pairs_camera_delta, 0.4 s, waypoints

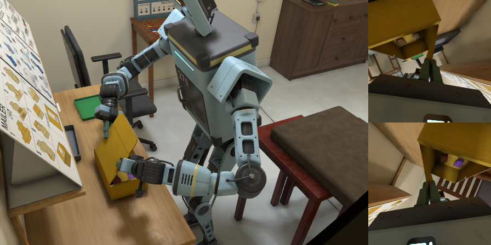R -310 56 1403, 4 91 -41, 70 26 66, 6. L -236 156 1279, -66 -3 75, -71 -29 -64, 5. Base. Camera 1883, 5 -79 -61

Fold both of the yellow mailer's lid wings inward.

R: position x=+8 y=+6 z=+6 rotation rx=-3.2 ry=-3.2 rz=+4.8 grip=-6 | L: position x=+7 y=+2 z=+8 rotation rx=-2.4 ry=-4.0 rz=+5.0 grip=+18
